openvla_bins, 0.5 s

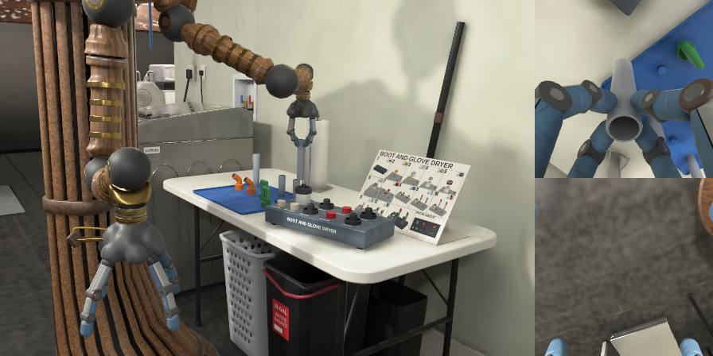R -267 258 974, -2 98 20, 58 -16 80, 195, tips 0 -110 179, 109 0 179, 0 109 179, -109 0 179. L 142 -147 2008, -2 98 21, -76 12 -64, 25, tips 0 22 176, 22 0 176, 0 -23 176, -23 0 176. Base. Camera 547, 2 -98 -20

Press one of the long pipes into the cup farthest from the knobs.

128 128 128 128 128 128 255 128 128 128 128 128 128 128 128 128 128 128 128 181 146 45 128 128 128 14 128 128 128 128 128 128 128 128 128 128 128 127 128 128 128
